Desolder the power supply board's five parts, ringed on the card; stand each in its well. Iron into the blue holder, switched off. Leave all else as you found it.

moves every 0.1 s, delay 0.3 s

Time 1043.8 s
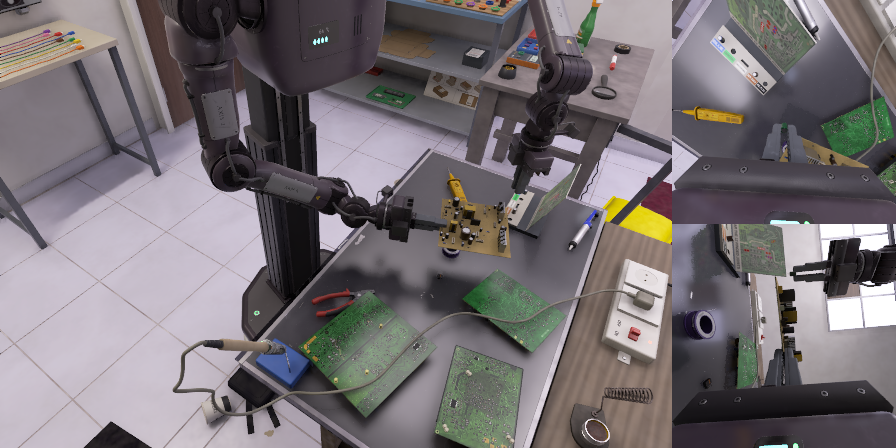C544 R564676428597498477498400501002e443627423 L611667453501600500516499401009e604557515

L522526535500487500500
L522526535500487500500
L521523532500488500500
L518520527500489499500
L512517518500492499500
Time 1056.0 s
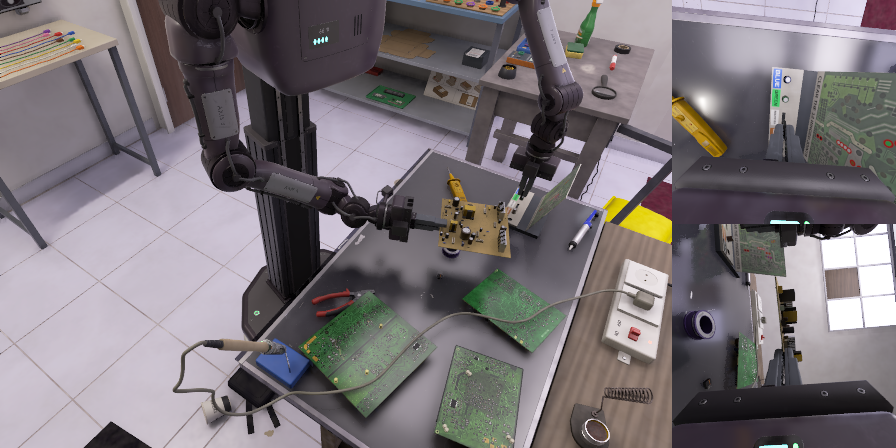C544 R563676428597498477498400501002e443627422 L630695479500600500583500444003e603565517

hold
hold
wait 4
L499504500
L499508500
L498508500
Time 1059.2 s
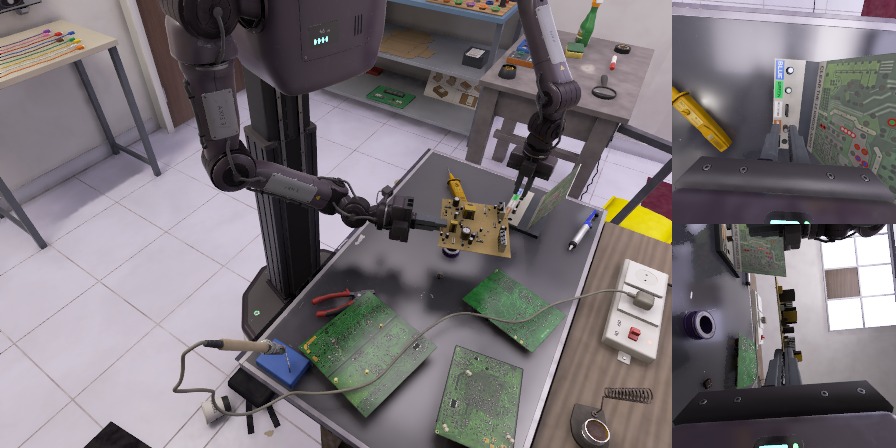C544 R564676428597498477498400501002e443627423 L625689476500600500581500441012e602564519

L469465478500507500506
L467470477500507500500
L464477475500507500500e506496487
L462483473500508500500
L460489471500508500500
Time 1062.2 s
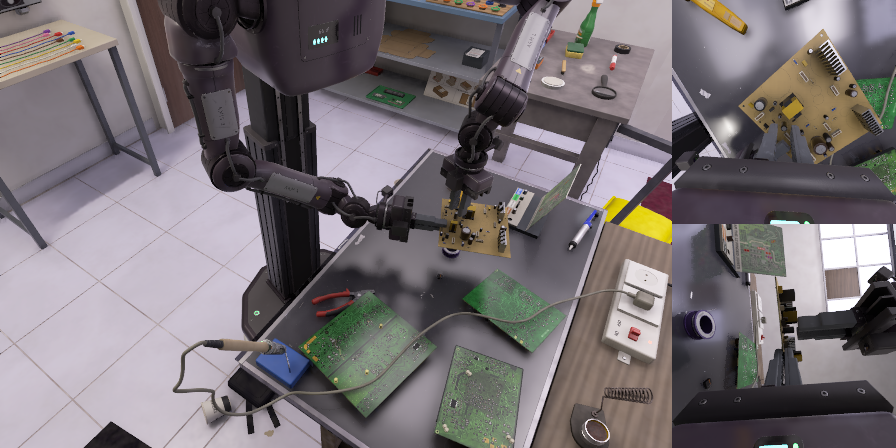C544 R564676428597498477498400501002e443627423 L570670434501600500553499415018e606567489

hold
L499499500500500499495
hold
L498499500500500500500
hold
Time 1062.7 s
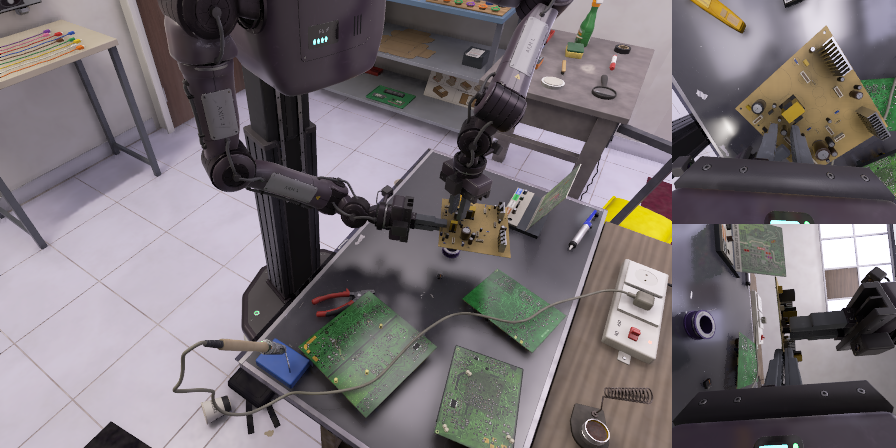C544 R564676428597498477498400501002e443627423 L570673434501600500553499415018e605568489

L499499500500500500496
hold
L499499500500500500497
hold
hold
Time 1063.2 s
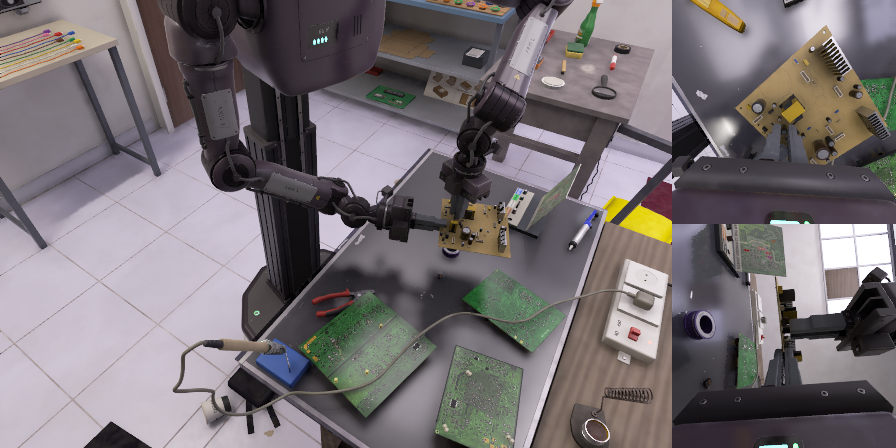C544 R564676428597498477498400501002e443627423 L570673434502600500552499415009e605568488

hold
L499497500
L499495500
L499494501
L499495501
L498497500
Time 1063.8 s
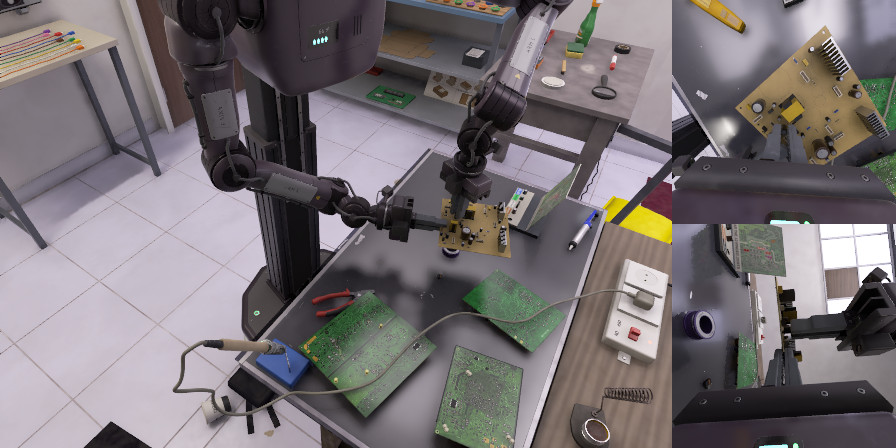C544 R564676428597498477498400501002e443627423 L570672434502600500552499415009e605568488

L498498500
hold
hold
L499488501
L502478502500498500500
L515482510500493500500
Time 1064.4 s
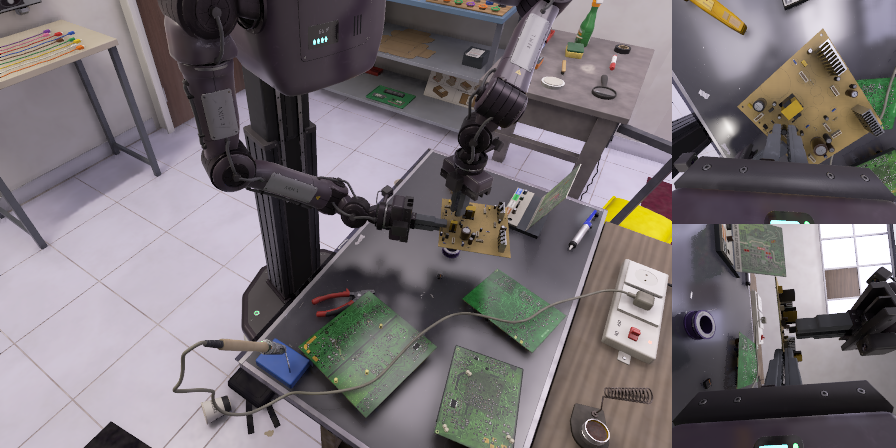C544 R564676428597498477498400501002e443627423 L570670434502600500552499415009e606567489

L529491519500488500500e502487531
L538499524500485500500
L541504525500483500500
L541509525500483500500
L539513524500483500500
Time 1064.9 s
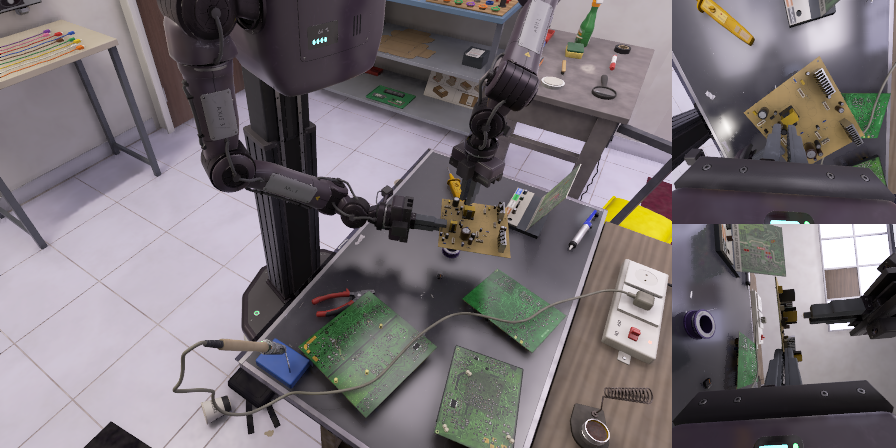C544 R563676428597498477498400501002e443627423 L577664439502600500561499421009e606562498

L537518523500483500500
L535523521500484500500
L534528521500484500500
L531531520500484500500
L528530518499486499500
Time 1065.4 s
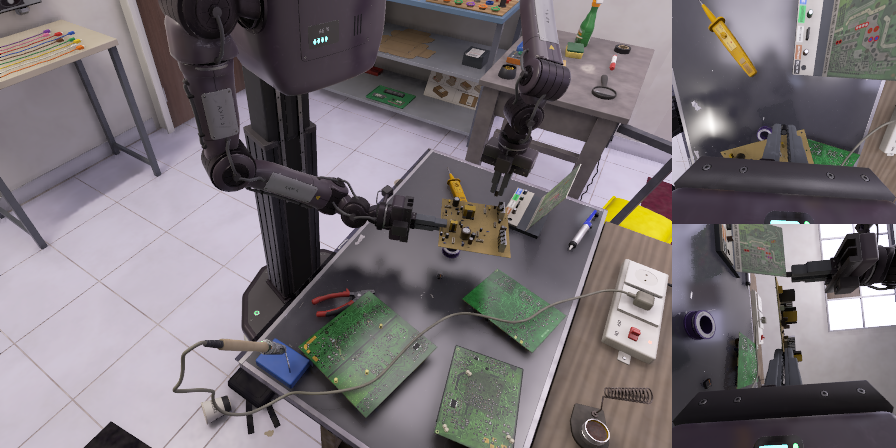C544 R564676428597498477498400501002e443627423 L600670452501600500583499445009e604561514

L525527515499488499500e501507493
L517521511500491500500
L510516506500494500500
L504515503
L501515502
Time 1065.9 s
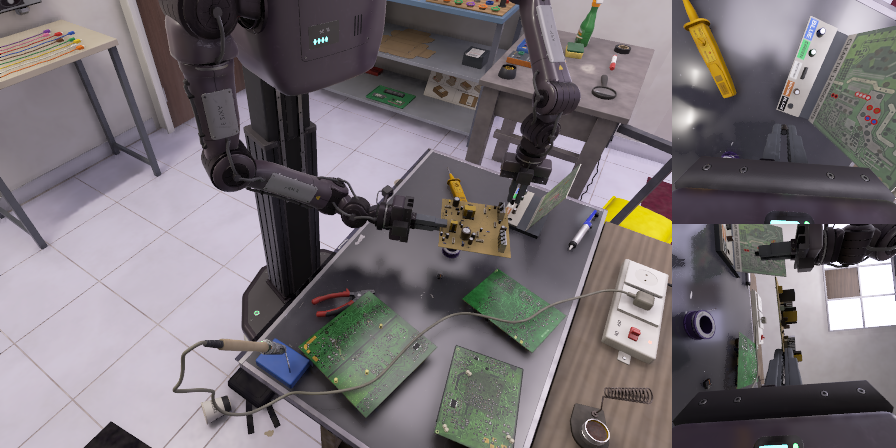C544 R564676428597498477498400501002e443627422 L617687463500600500595500470009e603565514

L499512500
L498509500
L499504500
hold
hold
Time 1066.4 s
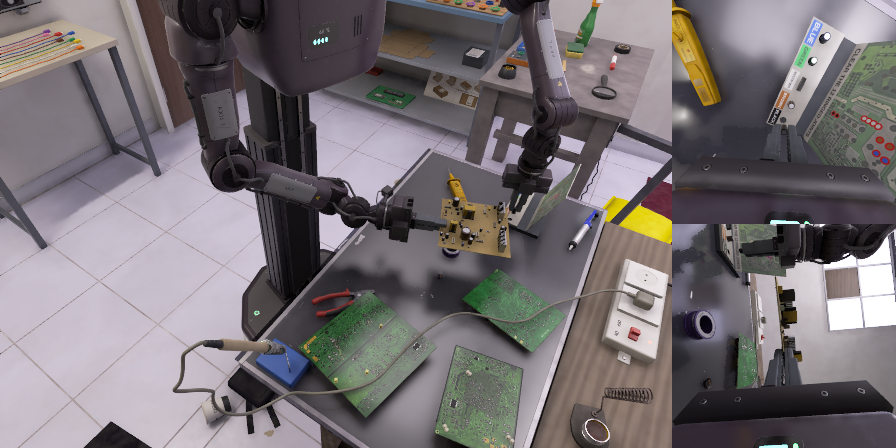C544 R563676428597498477498400501002e443627422 L620696465500600500597500475009e604569510

hold
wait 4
L498504500500499500500
L497508501
L498507501
L498505500
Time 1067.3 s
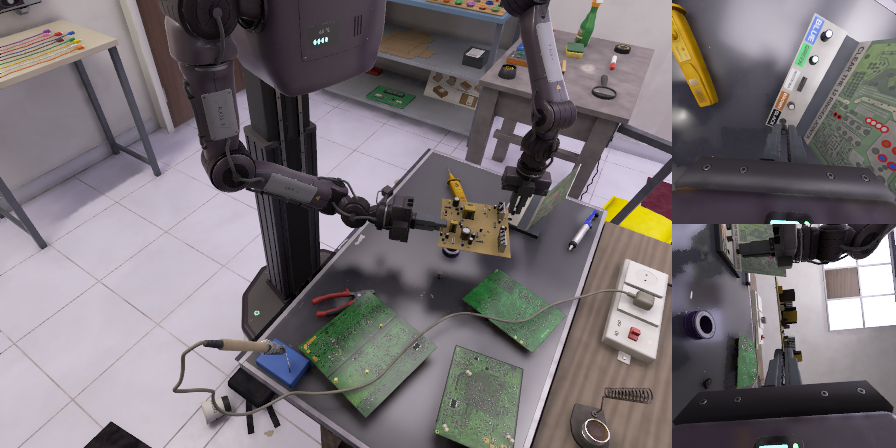C544 R564676428597498477498400501002e443627422 L621698465500600500597500475009e603570509

L498504500
L499503501
L499503500
L499503500
L499503500
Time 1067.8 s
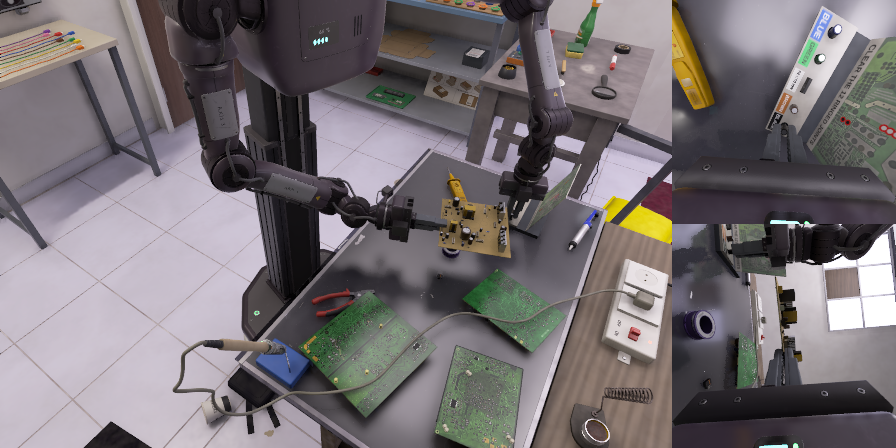C544 R564676428597498477498400501002e443627422 L620702465500600500597500476009e603572508

L499502500
L499501500
hold
hold
L498499501500500500509
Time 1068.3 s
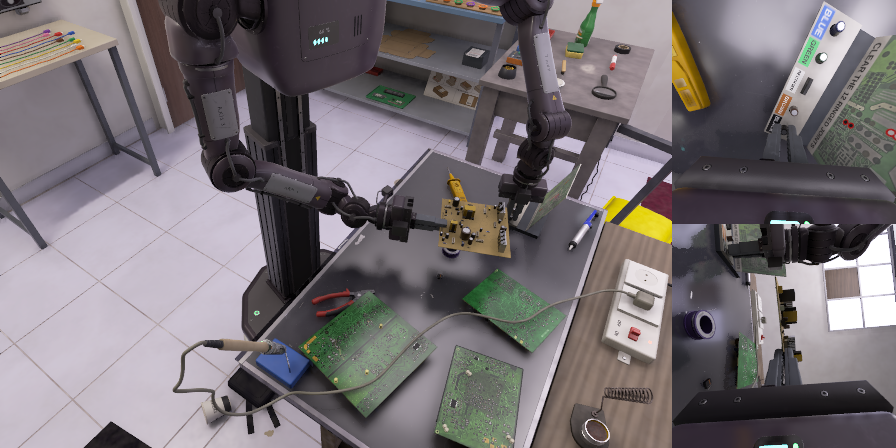C544 R564676428597498477498400501002e443627422 L620704465500600500597500476009e603574506

hold
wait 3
L499499500
L499492500
L499481500
L498468498498498499482
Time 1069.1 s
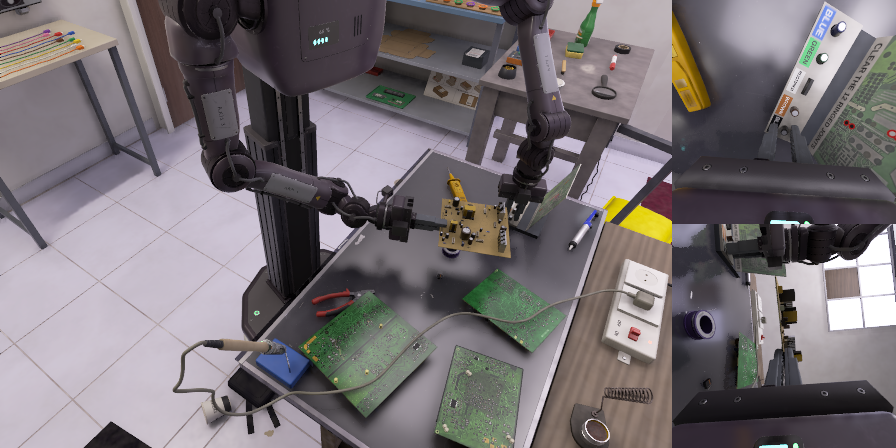C544 R564676428597498477498400501002e443627422 L620704465500600500597500476018e603574506

L496456494496494498500
L494450491494491498500
L493449488492490498500
L493451487491488497500
L494452485491487497500
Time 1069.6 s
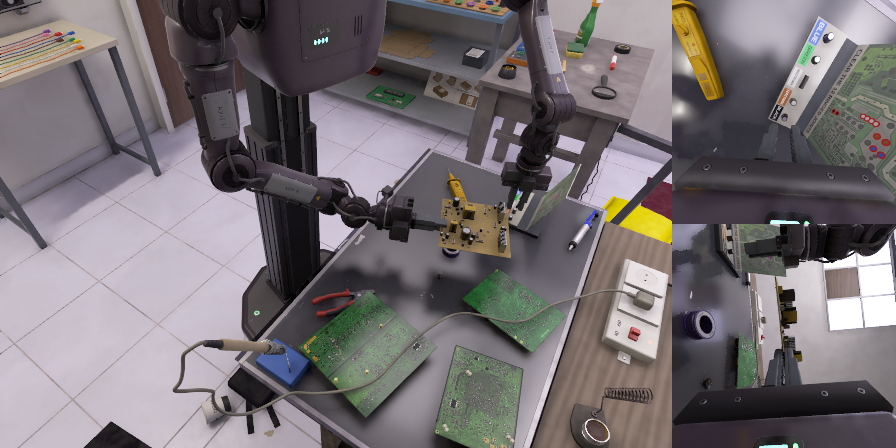C544 R564676428597498477498400501002e443627422 L619691464502600497598498480018e603567515

L496456481491488497500
L500464476491488497500
L506473469490487497500
L511482462490487498500
L515490456490487497500e511504477
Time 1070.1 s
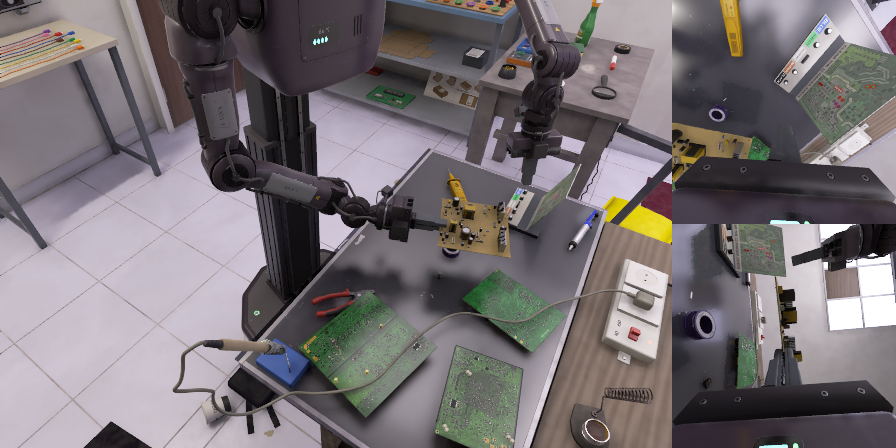C544 R563676428597498477498400501002e443627422 L617664456510598482600491503000e598557531

L518495452490487497500e513504471
L520496451490486496500
L519497452490486496500
L519497452490487496500
L519497452490487497500
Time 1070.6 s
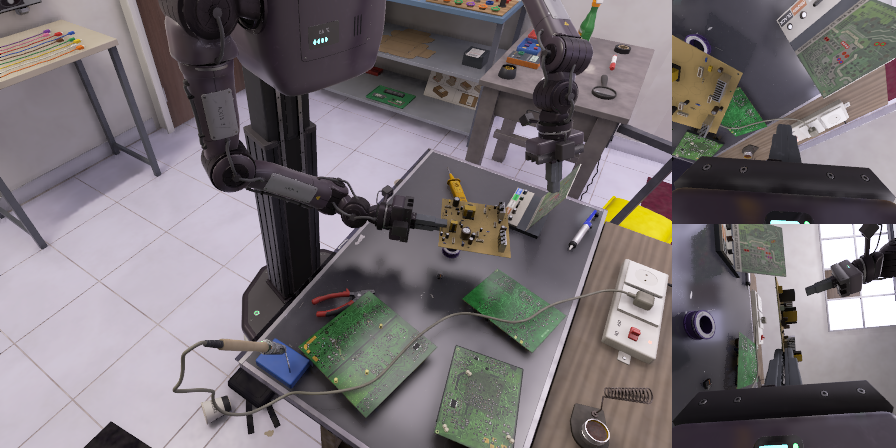C544 R564676428597498477498400501002e443627422 L624656434521592468595489530000e601558523

L519497452490487497500
L519497452490487496500e503510462
L519497453490486496500
L520497453490486496500
L517497458491488496500
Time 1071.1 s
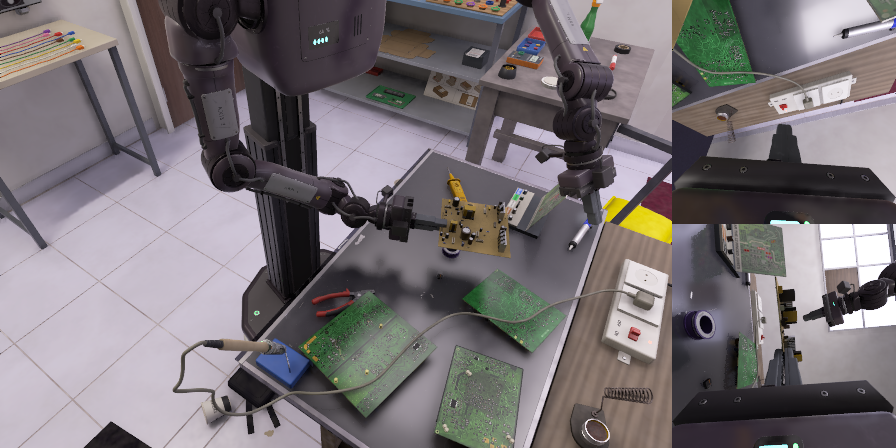C544 R564676428597498477498400501002e443627422 L636655406536583459583491555000e606564504

L514497466492490497500
L510497475494493498500
L506499485497495498500e495504481
L503499492498497499500
hold
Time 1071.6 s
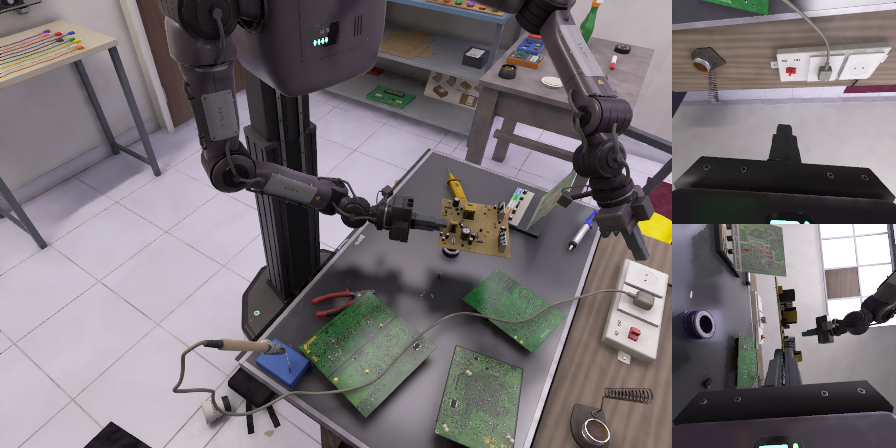C544 R564676428597498477498400501002e443627422 L647653382552573455567498575000e604571483

hold
hold
hold
L498499500
L498501500
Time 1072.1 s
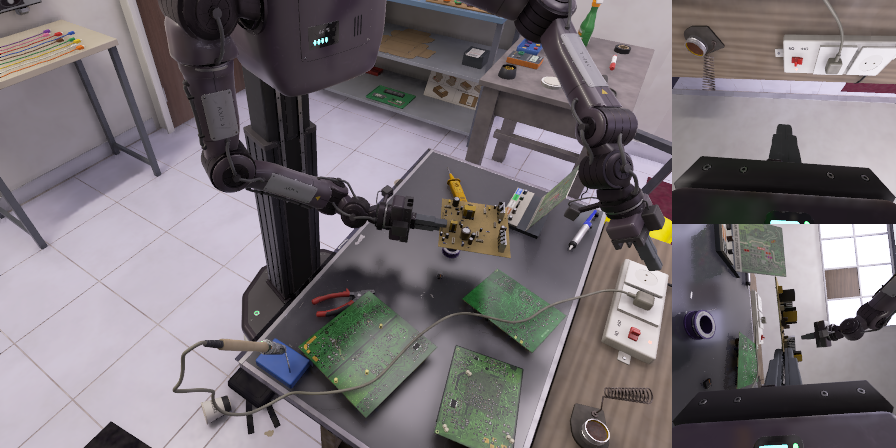C544 R563676428597498477498400501002e443627423 L649654377555571456563500578000e603572479

Re497506496 L498504500e499506498
R499497500e495510493 L499507500e500510498
Re494511493 L499509501e500512498
Re495511494 L499510501e499513498
Re495513492 L498514501e499516498
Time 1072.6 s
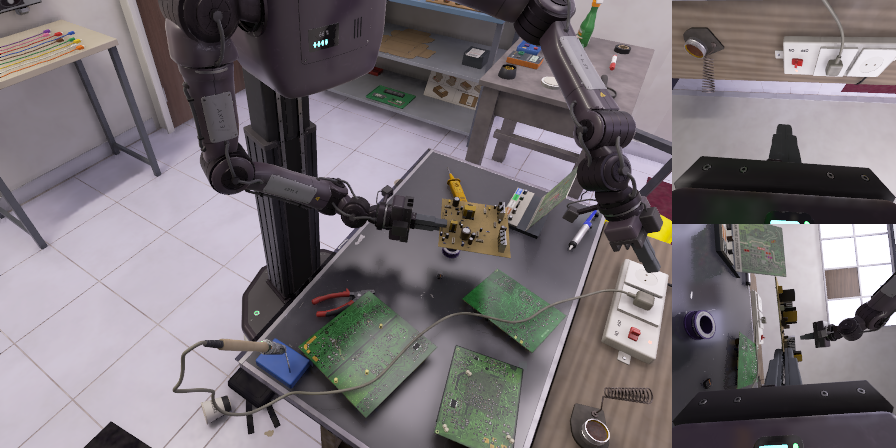C544 R563676428597498477499400501002e442628422 L649655377555571455563500578000e603573478

Re494515492 L498516500e499518498
Re493517492 L498517500e500519498
Re493519491 L499517500e499520498
Re494519491 L499519500e499522498
Re494519492 L499519500e499522498
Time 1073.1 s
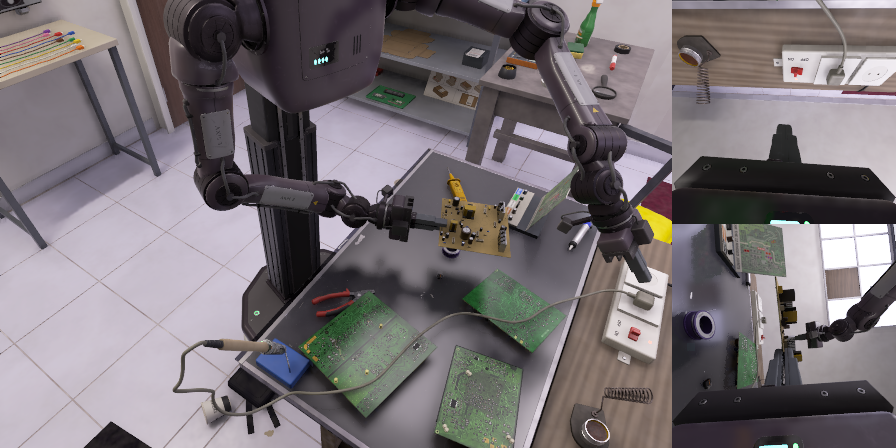C544 R564675428597499477499400501002e438635418 L649664377555571456563500578000e603581478

Re495519493 L498519501e499521498
Re495519493 L498519501e499521498
Re496519494 L499519501e499521498
Re497518494 L499518500e499520498
Re498516495 L499515500e499518498
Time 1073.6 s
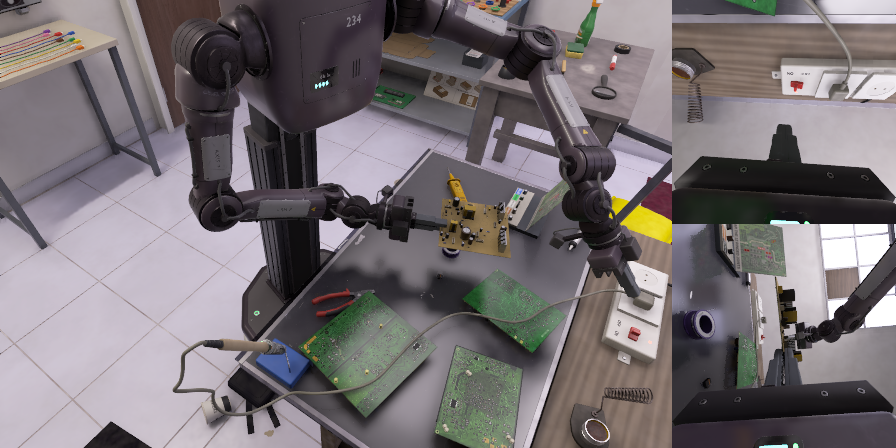C544 R564675428597498477499400501002e434646413 L649675377555571456563500578000e603592478

Re498514496 L498513500e499516498
R498499500e499512496 L498512501e499514498
Re499510497 L499510501e499512498
Re500509498 L499508500e499510498
L499505500e499507498
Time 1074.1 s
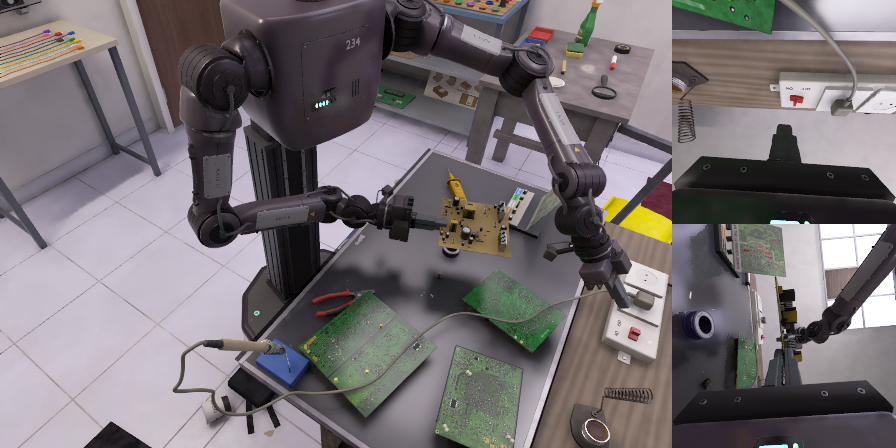C544 R564675428597498477498400501002e432655411 L649685377555571456563500578000e603603479

L498502500
hold
hold
hold
hold
hold
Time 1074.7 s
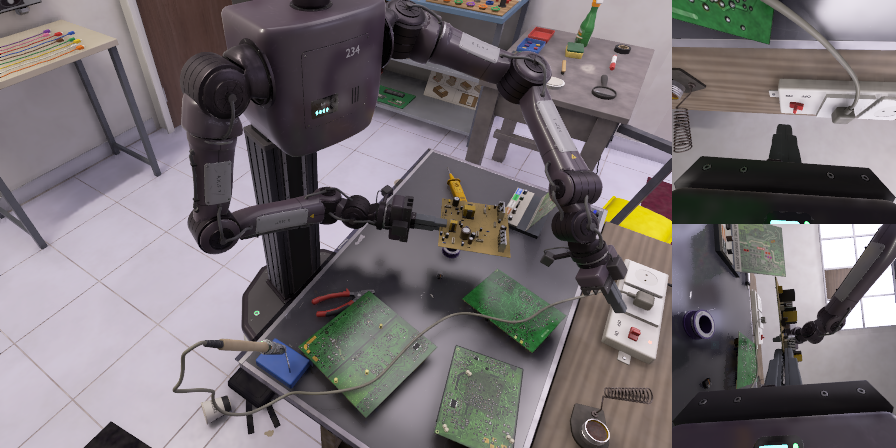C544 R563675428597498477498400501002e432659410 L649688377555571456563500578000e603607478

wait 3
L504507495
L509516490500500499500
L512521487
L515521487
L516518490
L515514495
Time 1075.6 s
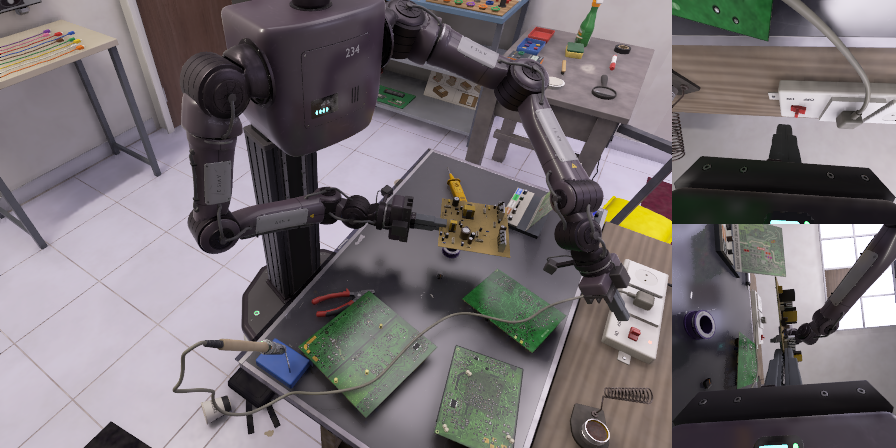C544 R563676428597498477498400501002e432659410 L652694374555571456563500578000e601609474

L511508500
L507502504
L504500506
L504499507
L502499506500500500500
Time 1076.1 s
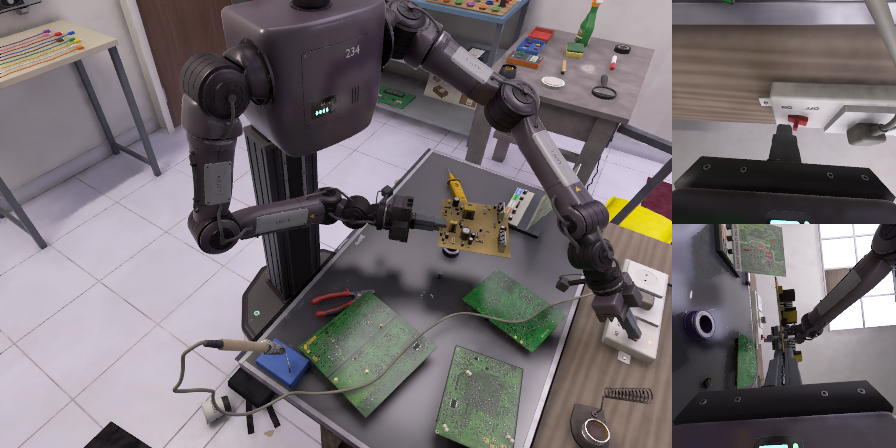C544 R563676428597498477498400501002e432659410 L660702370555571456563500578000e594615463

hold
hold
hold
hold
hold
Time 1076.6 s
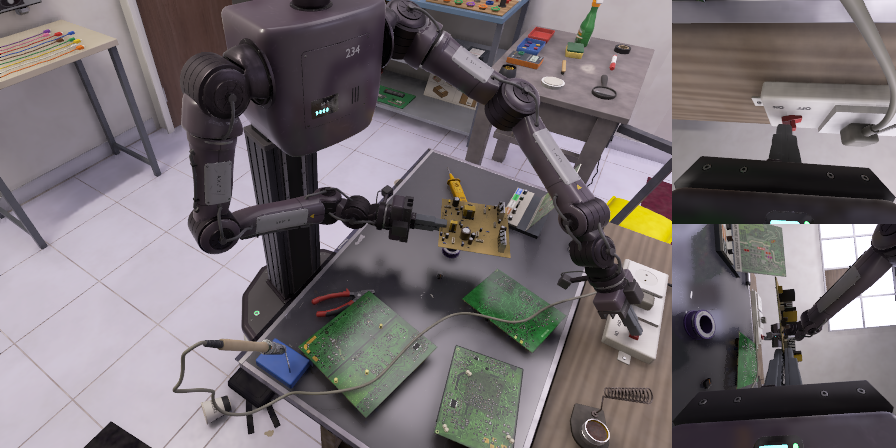C544 R563676428597498477498400501002e432659410 L662702372555570455563500577000e595616464

L499498502
hold
hold
L494489503
L488480506501500500540
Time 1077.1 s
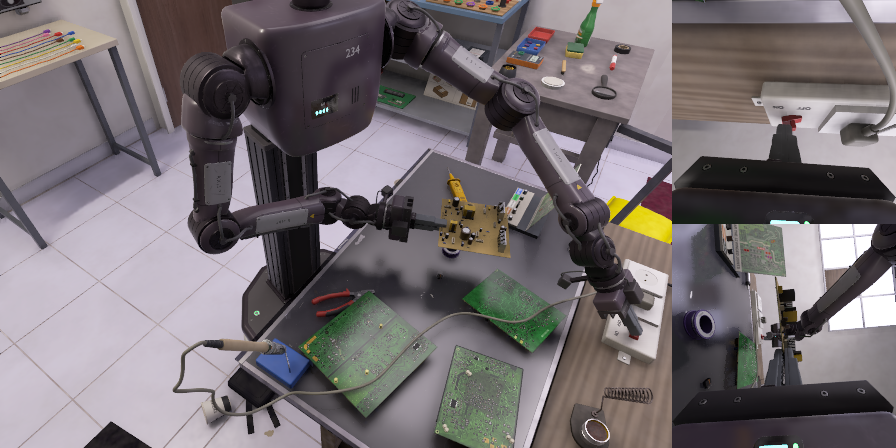C544 R563676428597498477498400501002e432659410 L662702372555570455563500577000e595616464

L486475510501500501540e515483519
L487474516502500503540
L488473526505500506540
L490471535507500508540
L491470539508500509500
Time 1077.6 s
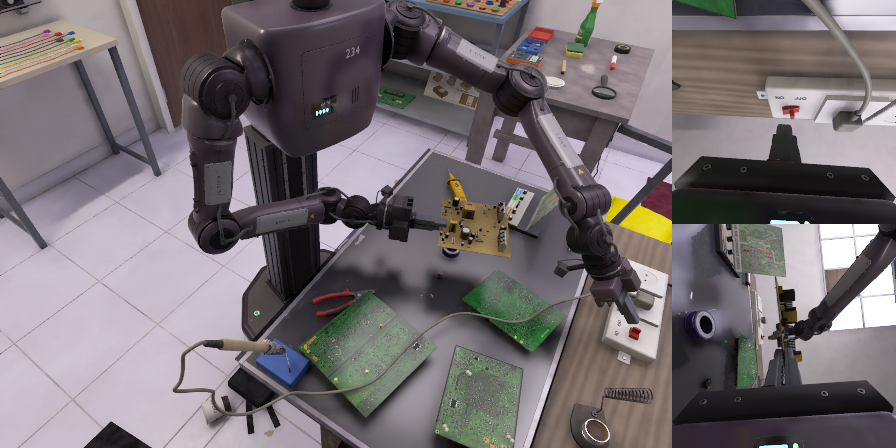C544 R563676428597498477498400501002e432659410 L658694376554572456563500578003e600611471

L490469540508500510500e508477526
L489469540508500510500
L490469540509500510500
L490469540509500510500
L490469540508500510500
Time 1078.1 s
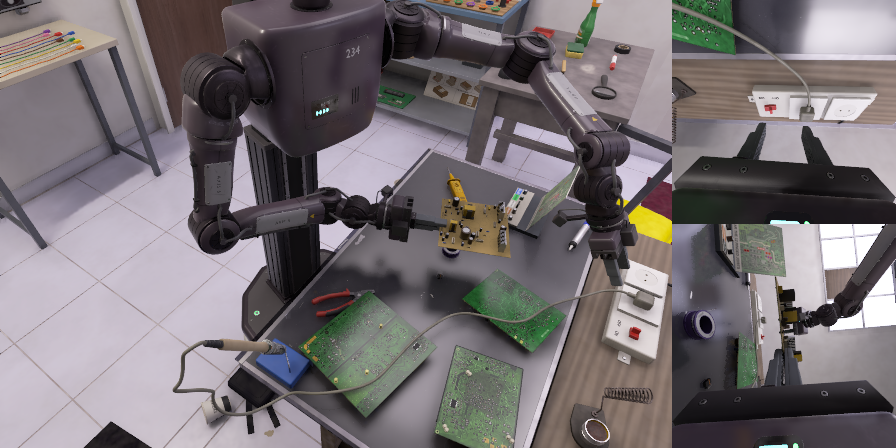C544 R563676428597498477498400501002e432659410 L653678396542584466563500578050e606599489

L490470539508500510500
L490471538508500510500
L491474533507500508500e500486510
Re501500500 L492479526505500507500e500484506
L494485517504500505500e500489502
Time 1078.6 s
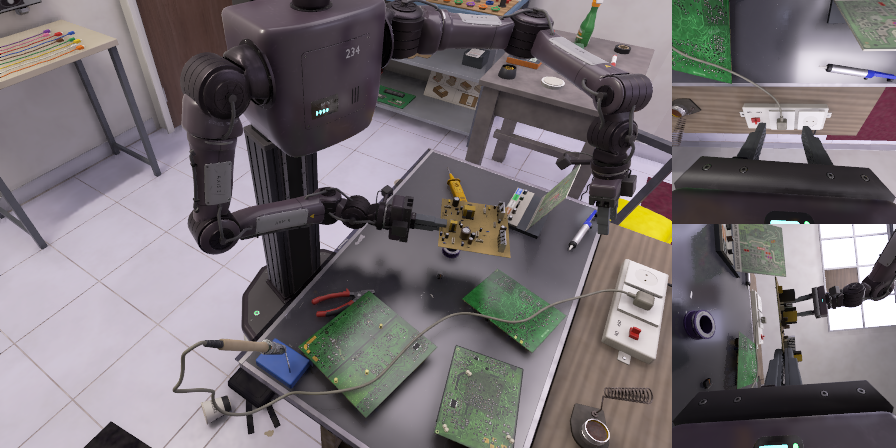C544 R563676428597498477498400501002e432659409 L648662418526594479563500577050e607591501

Re502499501 L496491510503500503500e500493499
L497496505e500496498
hold
hold
hold
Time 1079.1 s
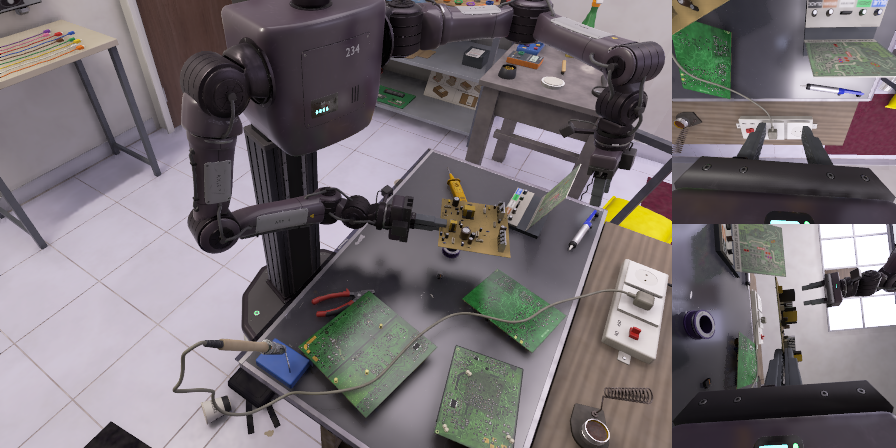C544 R563676428597498477498400501002e432659410 L645654429517598487563500577050e606584505

hold
hold
L499499499
hold
hold
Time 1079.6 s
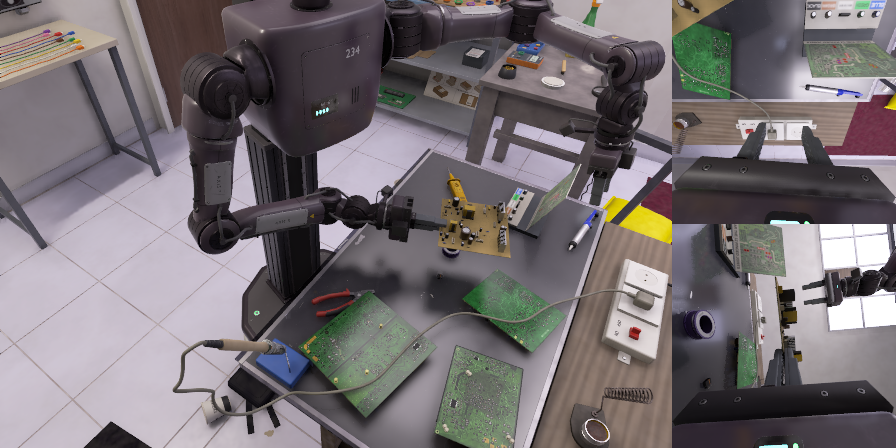C544 R563676428597498477498400501002e432659409 L645654429516598487563500577050e606584506

hold
B497500500
B487500500
B474500500
B461500499
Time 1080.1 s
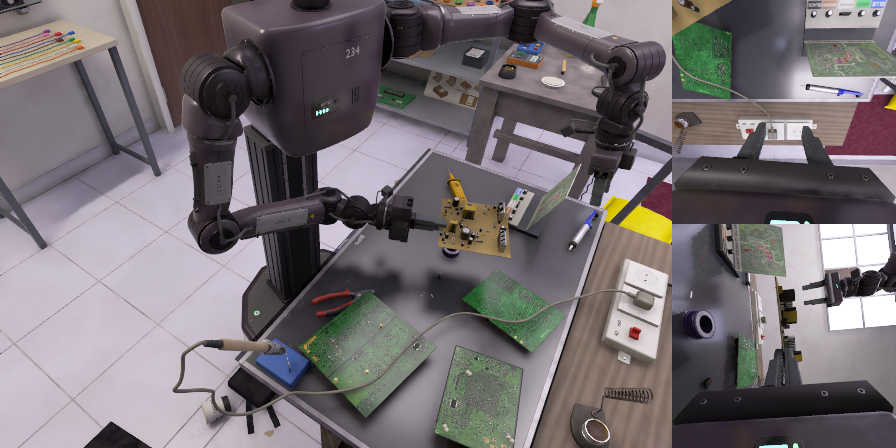C544 R563676428597498477498400501002e432659409 L645654429516598487563500577050e607584505

B451500499
B444500499
B441500499
B441500499
B444500500
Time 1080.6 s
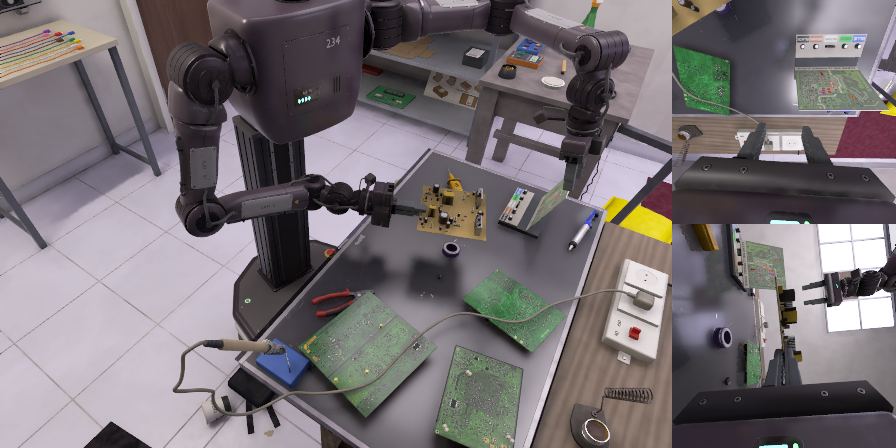C544 R551675444597498476498400501002e421659423 L633654444516598487563500577050e596584519

R500499499 L499500499 B450500500
B459500499
B471500499
B484500500
hold
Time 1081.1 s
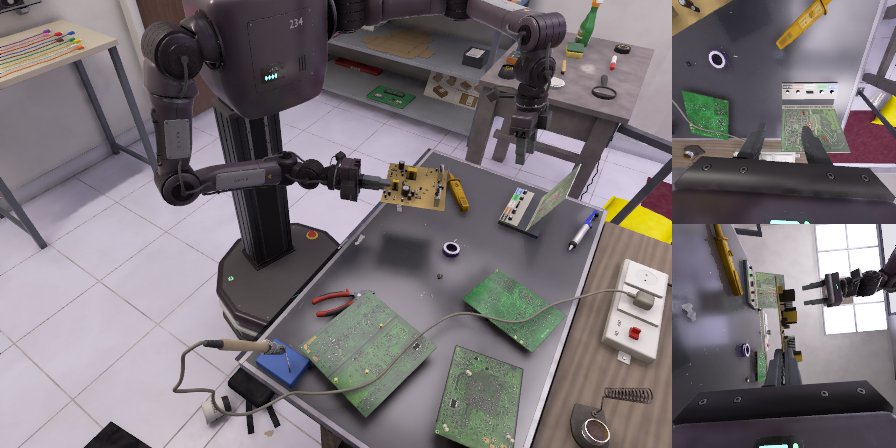C544 R532675468597498476498400501002e402659447 L614654468516598487564500577050e577584542

hold
hold
hold
hold
hold
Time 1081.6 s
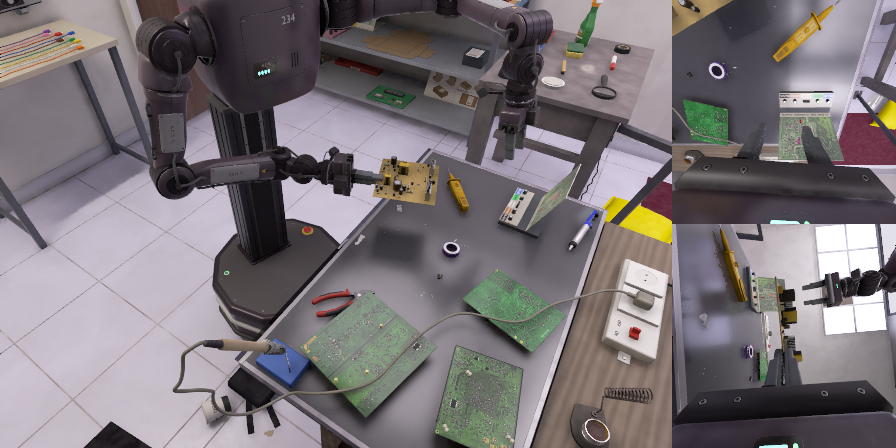C544 R529676471597498476498400501002e397659454 L611655471516598487564500577050e572584548

hold
hold
hold
hold
R498499501492500501500
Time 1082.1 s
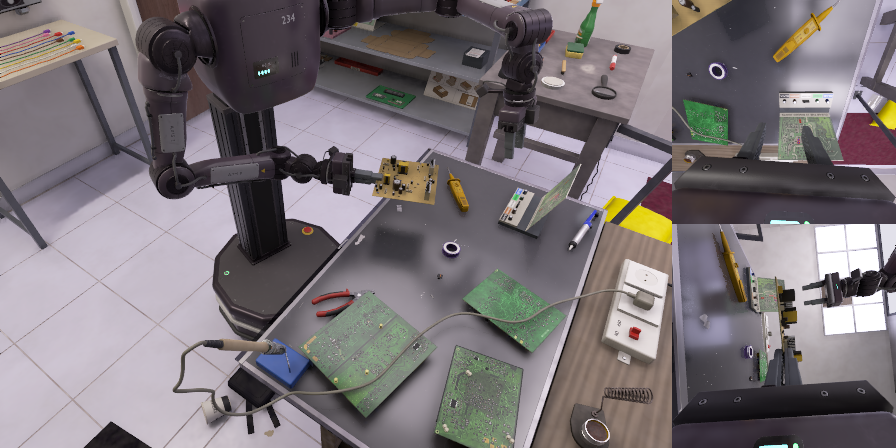C544 R529676472597498476498400501002e397659454 L610654472516598487564500577050e572584549

R498499501485500503500
R499498500480501504500
R499498499476501504500
R499498500472500505500
R499498500469500506500e509498489
